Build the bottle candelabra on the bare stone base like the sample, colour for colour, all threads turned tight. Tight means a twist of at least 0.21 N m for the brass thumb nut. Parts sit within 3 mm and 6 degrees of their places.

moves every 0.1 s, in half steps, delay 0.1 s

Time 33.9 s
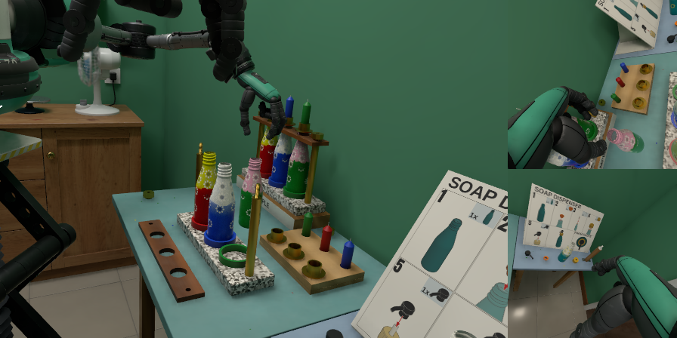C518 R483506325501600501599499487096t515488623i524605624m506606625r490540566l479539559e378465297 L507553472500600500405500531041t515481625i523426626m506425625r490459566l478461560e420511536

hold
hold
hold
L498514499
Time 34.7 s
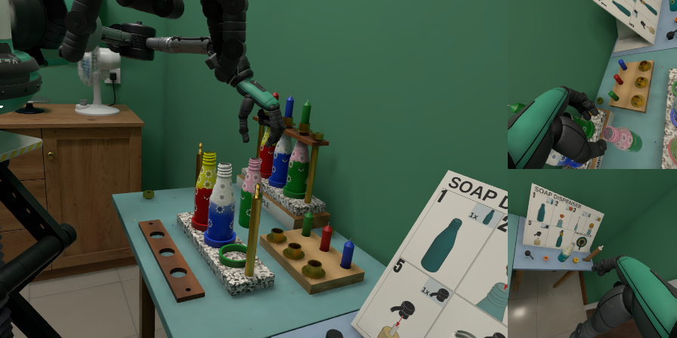C518 R483506325501600501599499487096t515488623i524605624m506606625r490540566l479539559e379465297 L507559472500600500405500531041t515481625i523426626m506425625r490459566l478461560e420511536

L498546500
L500534500
L500524500
L500512500
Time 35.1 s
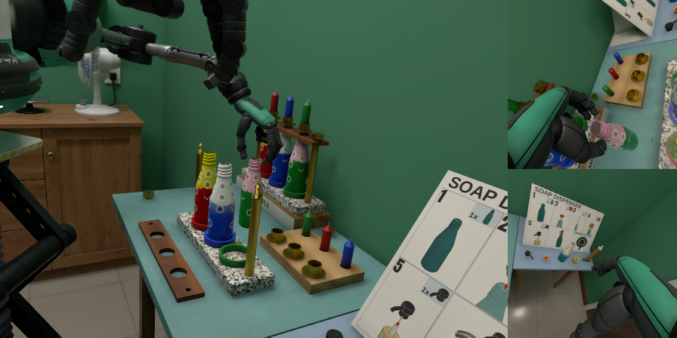C518 R483506325501600501599499487096t515488623i524605624m506606625r490540566l479539559e379465297 L507569472500600500405500531041t515481625i523426626m506425625r490459566l478461560e419514536

L500504500
hold
hold
Lt500494500i500506500m500505500
Lt500488500i500512500m500511500
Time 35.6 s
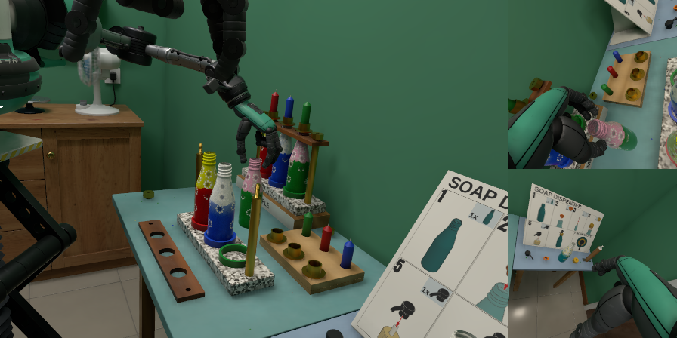C518 R483506325501600501599499487096t515488623i524605624m506606625r490540566l479539559e379465297 L507570472500600500405500531040t515481625i523426626m506425625r490459566l478461560e419514536

Lt500488500i500513500m500512500
Lt500489500i500506500m500511500
Lt500501500i500501500m500505500
Lt501494498i499504499m500501499l501500499
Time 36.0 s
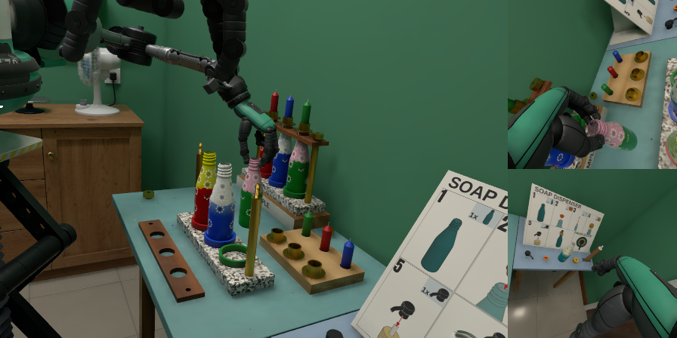C518 R483506325501600501599499487096t515488623i524605624m506606625r490540566l479539559e379465297 L507570472500600500405500531022t515473626i524436626m506436626r490459566l478461560e419514536

Lt501488496i499508498m500503497r500500497l501500497
Lt501489497i499506498m500502498
L500492500t501489497i499506498m500504498r500500497
L500478500t501488497i499507498m500505498r500500497l501499497
L502460493
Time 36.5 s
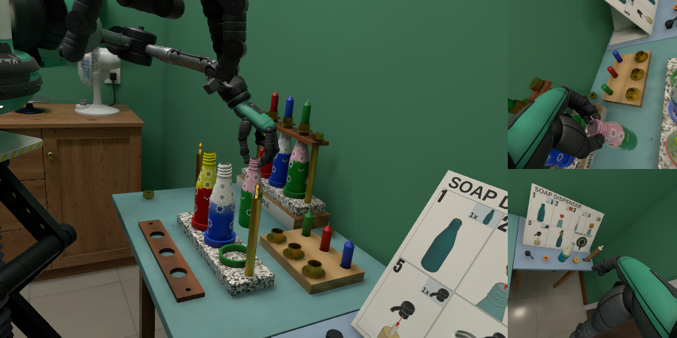C518 R483506325501600501599499487096t515488623i524605624m506606625r490540566l479539559e379465297 L507569472500600500405500531020t515471624i524437626m506436625r490460563l479461557e419514536

L506444484r500500497
L517434467t501487496r500499497l500500498
L530430445t501485496i499508498m500506498l500500498
L536432427t501484495i498509497m500507497r500499497l500500498
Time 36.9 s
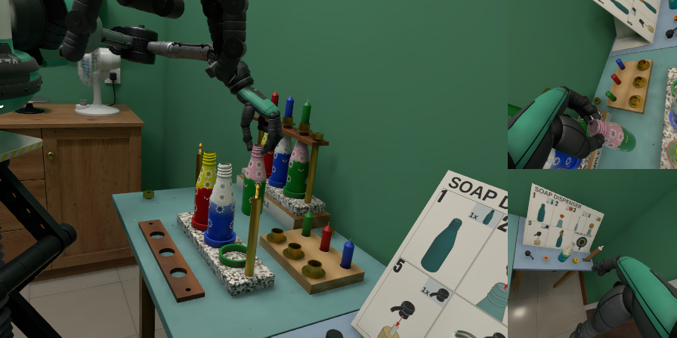C518 R483506325501600501599499487096t515488623i524605624m506606625r490540566l479539559e379465297 L509558468500600500405500531020t515471624i524437626m506436625r490459559l479460554e426514533

L533436418l500499498e574508449
L526438413r500499498e571500445
L513438412501502498500
L497438412
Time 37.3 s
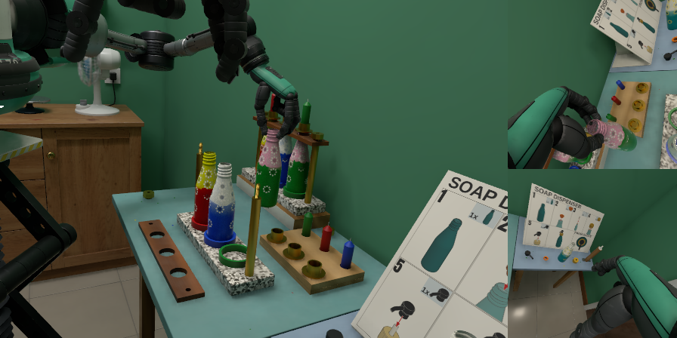C518 R483506325501600501599499487096t515488623i524605624m506606625r490540566l479539559e379465297 L515545451499600500405500531020t515471624i524437626m506436625r490458557l479459552e440515521

L483438416r499499499l500499499
L471444423
L462454429
L456470437
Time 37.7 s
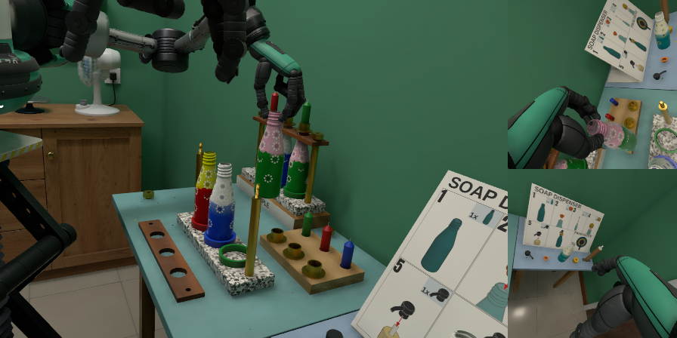C518 R483506325501600501599499487096t515488623i524605624m506606625r490540566l479539559e379465297 L512534436500600501405500532020t515471624i524437626m506436625r490457556l478458551e448514513

L456484445
L458504455e513500478
L466522463e507504488
L477542475e501514496
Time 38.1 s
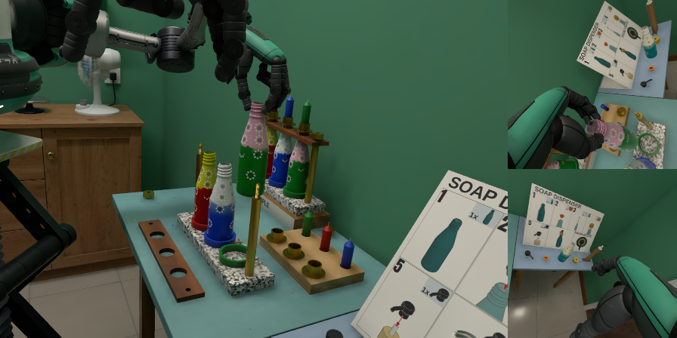C518 R483506325501600501599499487096t515488623i524605624m506606625r490540566l479539559e379465297 L502531423500600501405500532020t515471624i524437626m506436625r489457556l478458551e452513506

L486558487e494524501
L495576495e488530509
L498588499
L500584500
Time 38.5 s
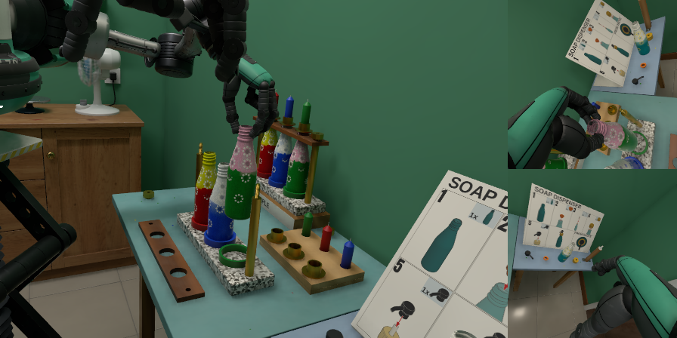C518 R483506325501600501599499487096t515488623i524605624m506606625r490540566l479539559e379465297 L500545420500600501405500532020t515471624i524437626m506436625r489457556l478458551e450519507

L500564500
L500538500
L498516500
hold
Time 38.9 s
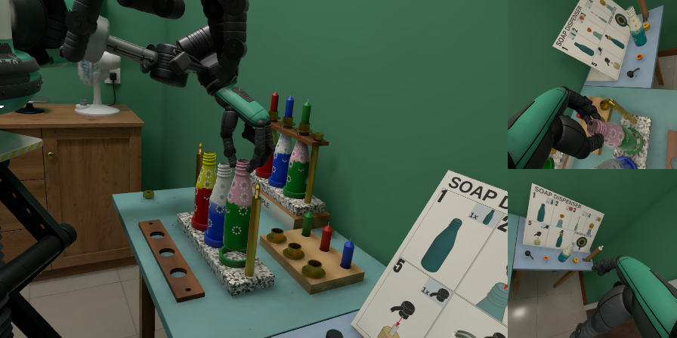C518 R483506325501600501599499487096t515488623i524605624m506606625r490540566l479539559e379465297 L500557420500600500405500532020t515471624i524437626m506436625r489457556l478458551e449523508

hold
hold
L502500500
L502502501498500500500
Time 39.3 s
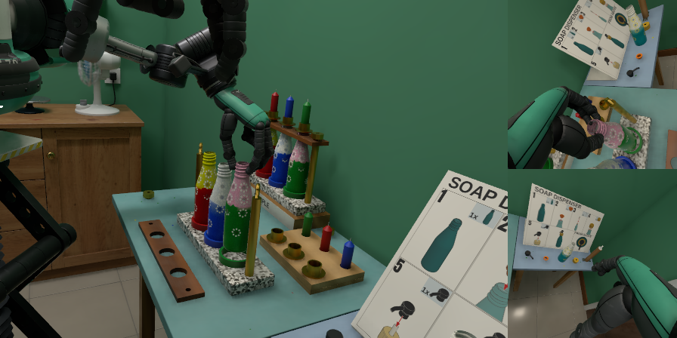C518 R483506325501600501599499487096t515488623i524605624m506606625r490540566l479539559e379465297 L500557420500600500405500532020t515471624i524437626m506436625r489457556l478458551e449523508

L502506501496500501500
L502506501496500501500
L502506501
L502508500498500500500
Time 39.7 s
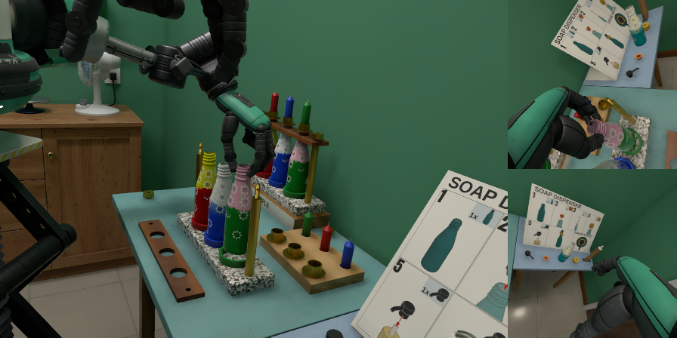C518 R483506325501600501599499487096t515488623i524605624m506606625r490540566l479539559e379465297 L500558420500600499405500532020t515471624i524437626m506436625r489457556l478458551e448524509

L500510500t503485496
L500510500
L498508500
L498508500
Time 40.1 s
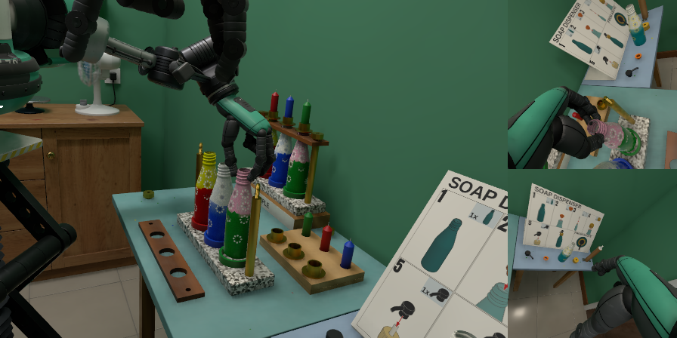C518 R483506325501600501599499487096t515488623i524605624m506606625r490540566l479539559e379465297 L501561420499600498405500532020t516471624i524437626m506436625r489457556l478458551e448525509

L500510500
L500510500
L500510500
L500510500t501484495i499509497m499506498
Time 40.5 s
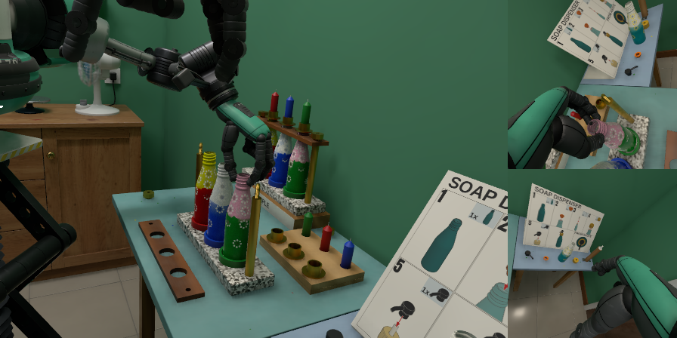C518 R483506325501600501599499487096t515488623i524605624m506606625r490540566l479539559e379465297 L501563420499600498405500532020t516471624i524437626m506436625r489457556l478458551e447526509

L500508500
L498498500
hold
hold
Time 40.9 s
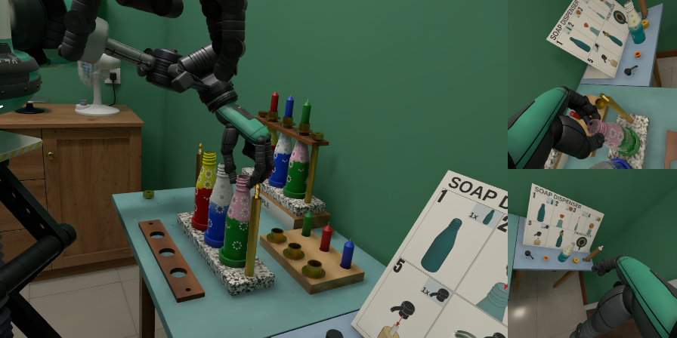C518 R483506325501600501599499487096t515488623i524605624m506606625r490540566l479539559e379465297 L500563420499600498405500532019t516471624i524437625m505436625r489457556l478458551e447526509

hold
hold
hold
Lt500489497i499506498m500504498
L500498500t500497500i500502500m500501500
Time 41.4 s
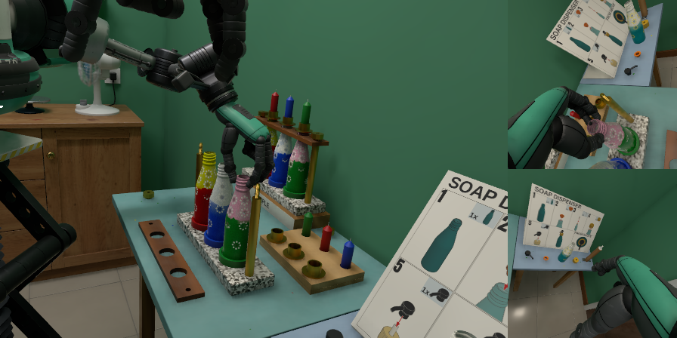C518 R483506325501600501599499487096t515488623i524605624m506606625r490540566l479539559e379465297 L501564420499600498405500532020t515471624i524437625m505436625r489457556l478458551e447526509

L500496500t500501500i500499500m500499500
Lt500501500i500499500m500499500
L500496500t500501500i500498500m500498500
L500492500t500502500i500498500m500497500
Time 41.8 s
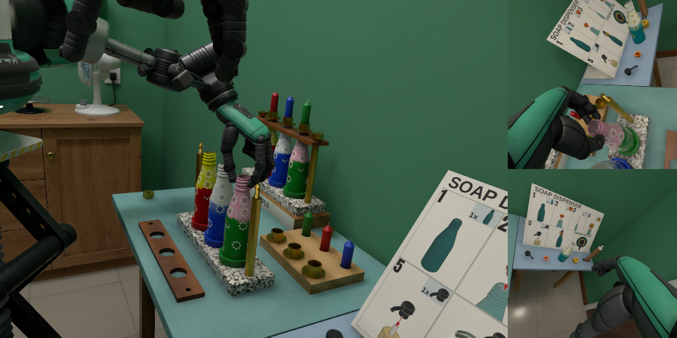C518 R483506325501600501599499487096t515488623i524605624m506606625r490540566l479539559e379465297 L501563420499600498405500532023t515473625i524435626m505435625r489457556l478458551e447526509

L500476500t500506500i500493500m500494500r500501502l500501501
L498460500t500511500i499488500m500489500r500501504l500501504
L492446502500494500500t500515500i499484500m501485500l501502506
L482442502500488500500t500517500i500483500m501482500r500501506l500500504
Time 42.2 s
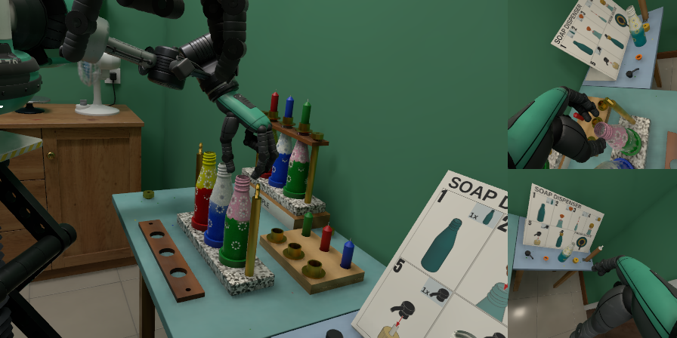C518 R483506325501600501599499487096t515488623i524605624m506606625r490540566l479539559e379465297 L500556420499600498405500530045t515483625i524423626m506423625r490458559l478460554e448524509

L466450504500484500500t500518500i500483500m501482500r500500504l500500502
L448464507502484500500t500517500i500483500m500483500r500499503l500500502
L435482512502482500500i500489499r500500502
L427496514500480500500r500500502e495496505
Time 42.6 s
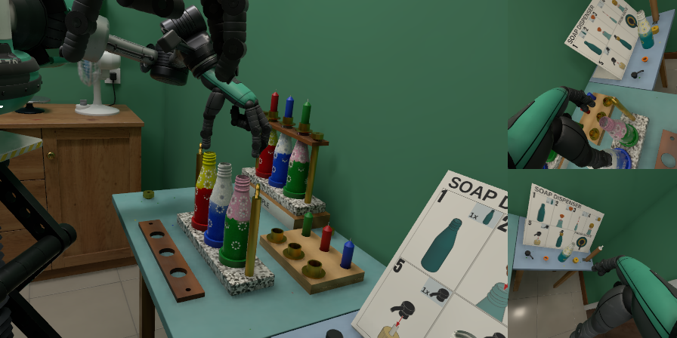C518 R483506325501600501599499487096t515488623i524605624m506606625r490540566l479539559e379465297 L490548422500600498402501519087t515504625i524402626m506402625r490458564l478460557e449522509

L423512513500478502500l501500501e495504505
L425522512500476502500i500499500r500501501l501500501e496514499
L433536510502476501500r500501501e497520495
L440546509502478501500
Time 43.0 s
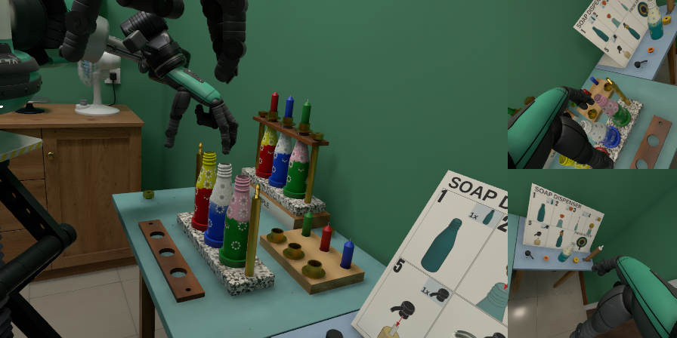C518 R483506325501600501599499487096t515488623i524605624m506606625r490540566l479539559e379465297 L475552425501600498400501502090t515506625i524400625m506401625r490459565l478460558e447524510

L448558507502478501500l500501501
L456570507500476500500
L465580507500474500500
L472586505500472502500
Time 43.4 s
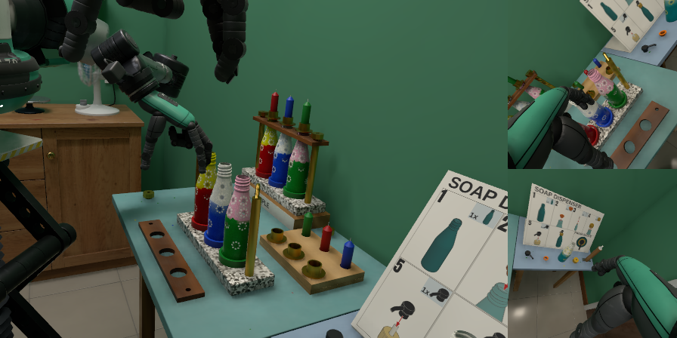C518 R483506325501600501599499487096t515488623i524605624m506606625r490540566l479539559e379465297 L467564426501600499401501487090t515506625i524401625m506401625r490460566l478461559e446529508

L478594503502470501500e491544480
L482600502502470500500e488542478
L488602501502474500500e485542479
L492596502500476500500e481540482
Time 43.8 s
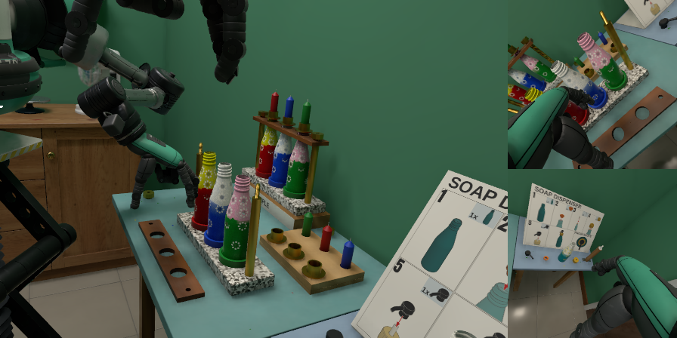C518 R483506325501600501599499487096t515488623i524605624m506606625r490540566l479539559e378465297 L462586427500600500407500464090t515506625i524401625m506401625r490460566l478461559e442541503

L496578501500482500500
L498554500500488500500
L500526500500494500500
L500510500
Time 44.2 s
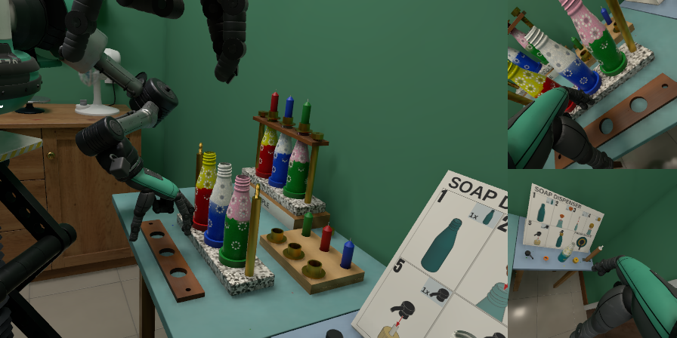C518 R483506325501600501599499487096t515488623i524605624m506606625r490540566l479539559e379465297 L462598427500600500410500455090t515506625i524401625m506401625r490460566l478461559e440545501

L500500500
hold
L500500500
L500512498500498500500
L497526495
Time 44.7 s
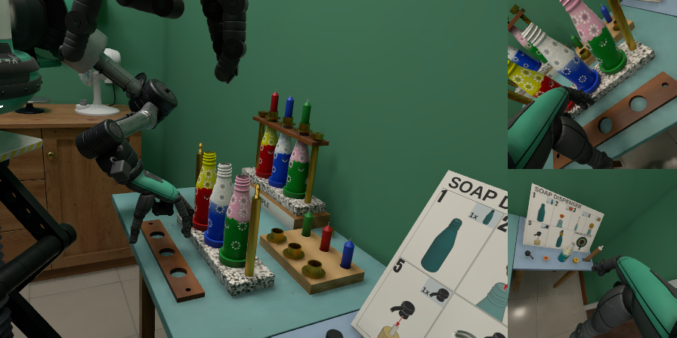C518 R483506325501600501599499487096t515488623i524605624m506606625r490540566l479539559e379465297 L462599427500600500411500455090t515506625i524401625m506401625r490460566l478461559e440546501

L497534495
L500534498
L500528500
L500520500
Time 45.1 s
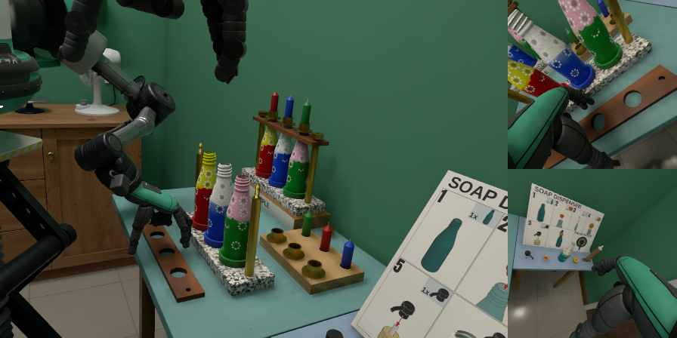C518 R483506325501600501599499487096t515488623i524605624m506606625r490540566l479539559e379465297 L461605426500600500411500454090t515506625i524401625m506401625r490460566l478461559e438548499

L500510500
L500504500
hold
hold
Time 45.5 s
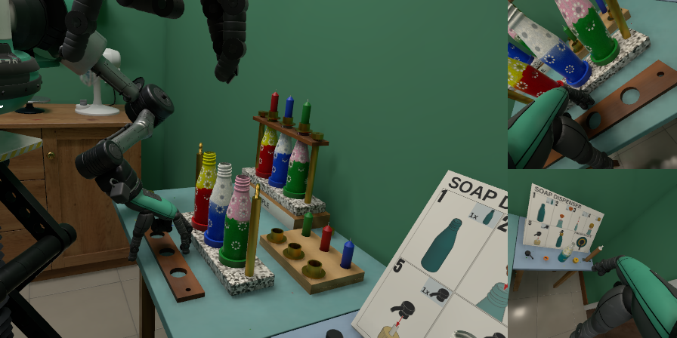C518 R483506325501600501599499487096t515488623i524605624m506606625r490540566l479539559e379465297 L461608426500600500411500454090t515506625i524401625m506401625r490460566l478461559e438549499

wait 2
Lt500496500i500506500m500506500
Lt500490500i500511500m500511500
Lt500490500i500512500m500512500
Lt500491499i500499500m500512500
Lt500491499m500512500
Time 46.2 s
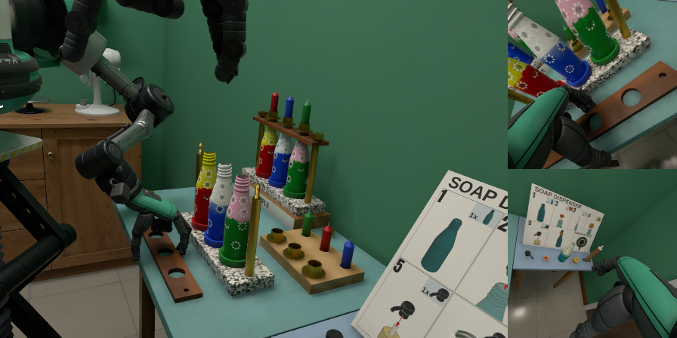C518 R483506325501600501599499487096t515488623i524605624m506606625r490540566l479539559e379465297 L461608426500600500411500454072t515497625i524410625m506410625r490460566l478461559e438549499

Lt500490500m500512500
Lt500489500m500511500
Lt500489500m500505500
Lt500501500m500501500
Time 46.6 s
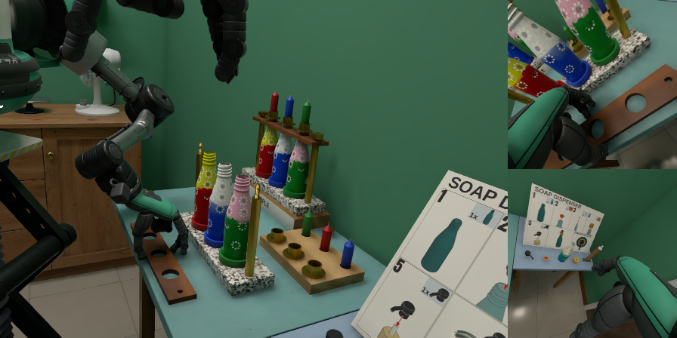C518 R483506325501600501599499487096t515488623i524605624m506606625r490540566l479539559e379465297 L461608426500600500411500454056t515486625i524406626m506424626r490460566l478461559e438549499

Lt500494499i500504500m500505498r500500499l501500499
Lt501486498i499509501m500510497r500500497l501499497
Lt501478496i499512501m500512496
Lr500500497
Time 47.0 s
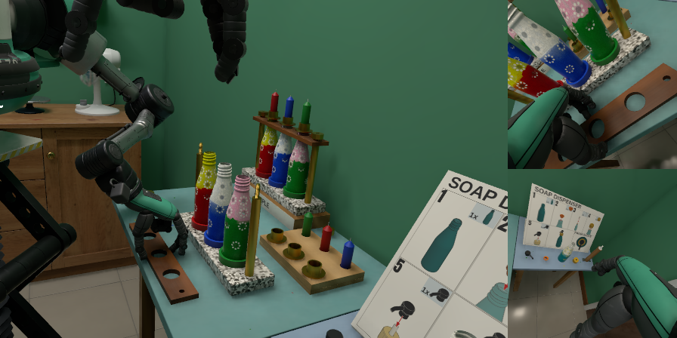C518 R483506325501600501599499487096t515488623i524605624m506606625r490540566l479539559e379465297 L461608426500600500411500454050t516483624i523414626m506424625r490460563l479460557e438549499

Lt500479496i500507499m500516496r500500497l501500498
L500488500i500505499m499518496l501500498e506494501
L498470500t500480496i500505499m499520495r500500497l500500498e511488501
L500442500t500478495m499521494r500499497l500500498e513484503
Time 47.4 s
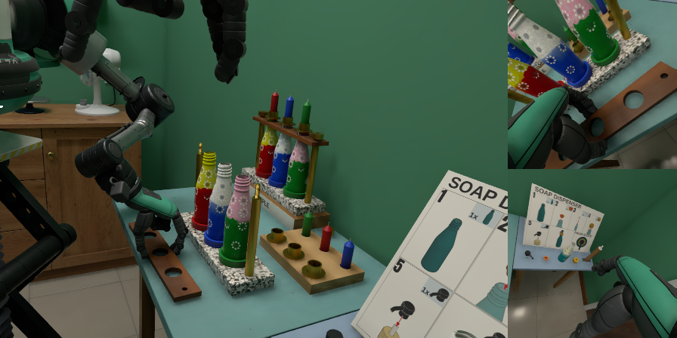C518 R483507325501600501599499487096t515488623i524605624m506606625r490540566l479539559e379465297 L461606426500600500411500455045t516482624i523420626m506423626r490460560l479460555e439548499

L500416500500498498500e515480502
L500404500r500499497l500499498e525468500
L502406501e553428497
L505410503e571394495
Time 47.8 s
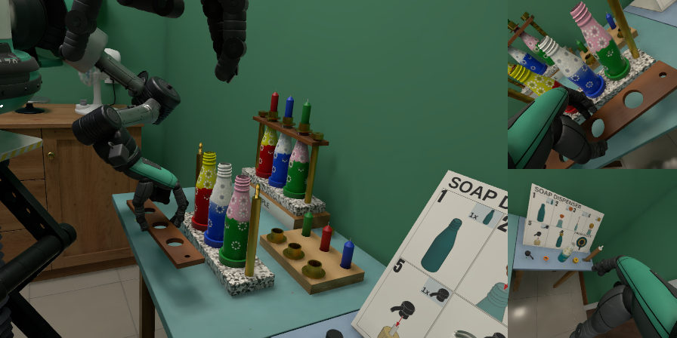C518 R483506325501600501599499487096t515488623i524605624m506606625r490540566l479539559e379464297 L461588426501600500411501454045t516482624i523421626m506423626r490459557l478459552e445540500

L510404506t499477495r500499499l500499499e565380496
L514396505e547382499
L518394508e530384505
L523400511500498502500e516386508
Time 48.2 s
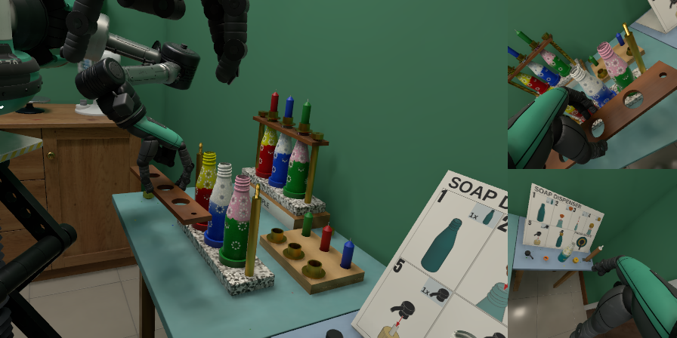C518 R483506325501600501599499487096t515488623i524605624m506606625r490540566l479539559e379465297 L464570427501600500411501454045t516482624i523421626m506423626r490458556l478458551e454522499

L531410515e502396518
L539420517e491408523
L546436520500500500500e483420525
L551452522t498477495r500499499e479428524
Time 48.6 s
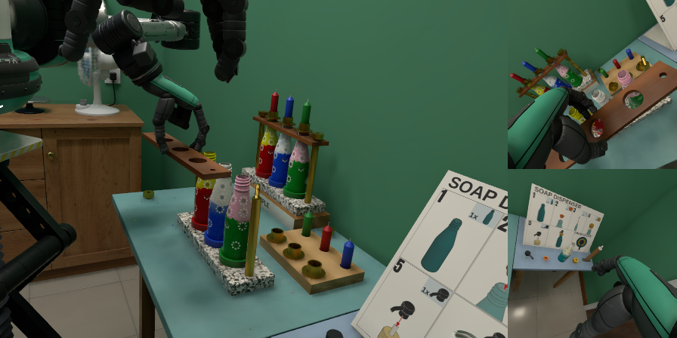C518 R483506325501600501599499487096t515488623i524605624m506606625r490540566l479539559e379465297 L472551431501600500411501454045t516482624i523421626m506423626r490458556l478458551e454496504

L562462528e478444526
L574472531e478472528
L578484534e483496525
L578498534500498498500e488504519
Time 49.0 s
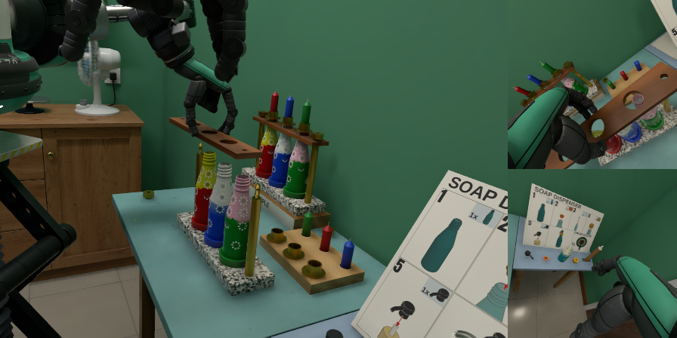C518 R483506325501600501599499487096t515488623i524605624m506606625r490540566l479539559e378465297 L486545437500600500411500454045t515482624i523421626m506423626r490457556l478458551e450489509

L567514529
L550528521
L530540513
L516540506
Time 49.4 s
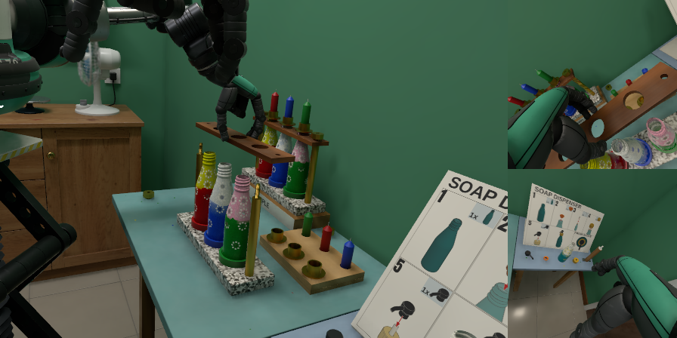C518 R483506325501600501599499487096t515488623i524605624m506606625r490540566l479539559e379465297 L497549441501600500412501453045t515482624i523421626m506423626r490457556l478458551e449491511

L505526503
L500510500
hold
hold
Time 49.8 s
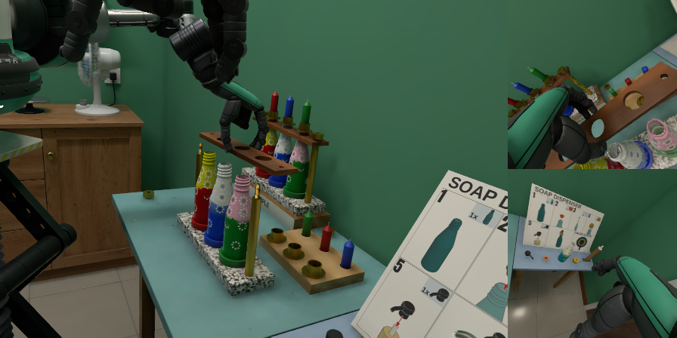C518 R483506325501600501599499487096t515488623i524605624m506606625r490540566l479539559e379465297 L498554442501600500412501453045t515482624i523421626m506423626r490457556l478458551e450493511

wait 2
L498500499
L493502496500502500500
L490502494
L490502494502502500500
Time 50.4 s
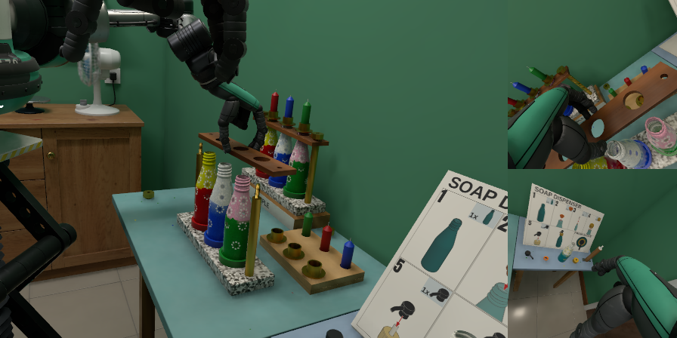C518 R483506325501600501599499487096t515488623i524605624m506606625r490540566l479539559e379465297 L497554441501600500411501454045t515482624i523421626m506423626r490457556l478458551e450494511

L490500494502502500500
L490502494
L490502494500504500500
L491502496t498477495i500502500m501520494
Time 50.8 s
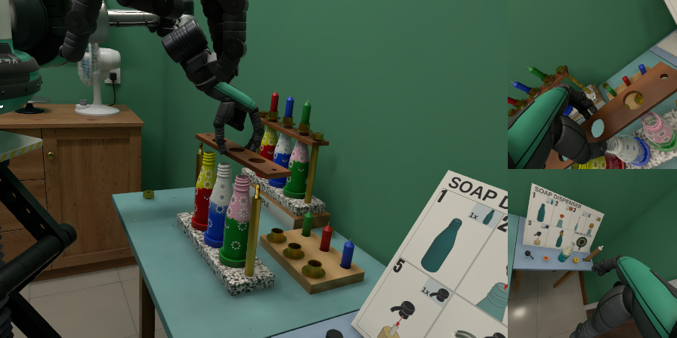C518 R483506325501600501599499487096t515488623i524605624m506606625r490540566l479539559e379465297 L495555440502600501411502455045t515482624i523421626m506423626r490457556l478458551e450494510

L491500496
L490500494502502501500
L490500494
L490502494502502500500
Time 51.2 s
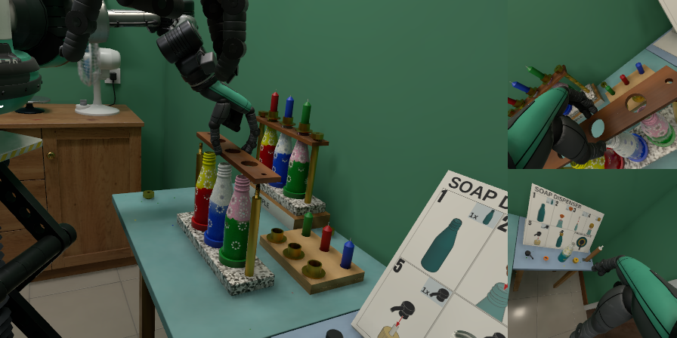C518 R483506325501600501599499487096t515488623i524605624m506606625r490540566l479539559e379465297 L493555439501600502410502457045t514482624i523421626m508423626r490457556l478458551e450494510

L491502496500502500500
L491502496500502500500
L491500496500502500500t501477495m498521493
L490502494
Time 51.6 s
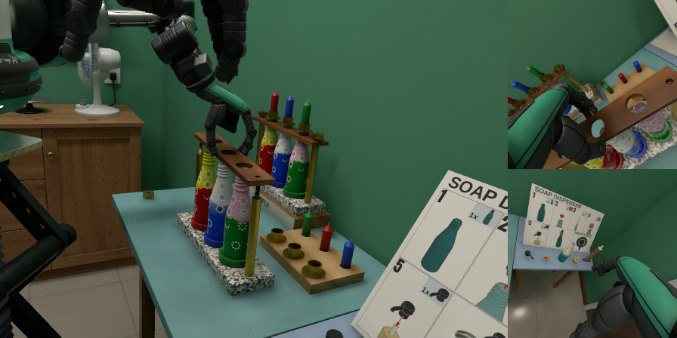C518 R483506325501600501599499487096t515488623i524605624m506606625r490540566l479539559e379465297 L491556438501600502409502458045t514482624i523421626m508423626r490457556l478458551e451494510

L493504496500502500500
L498508499e500496500
L500510500
L500510500
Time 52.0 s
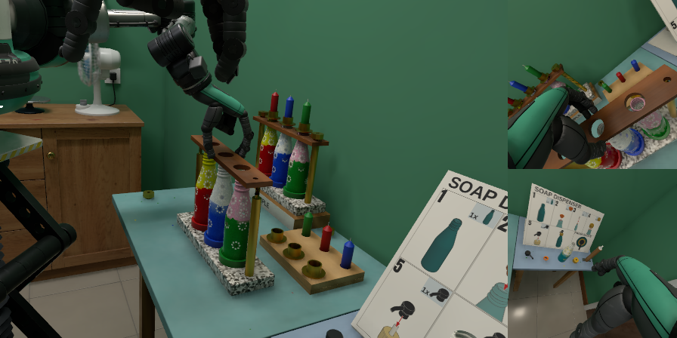C518 R483506325501600501599499487096t515488623i524605624m506606625r490540566l479539559e379465297 L491557437501600502409502459045t514482624i523421626m507423626r490457556l478458551e451494509

L500512500
L500498500
Lt502477495m499520494
hold
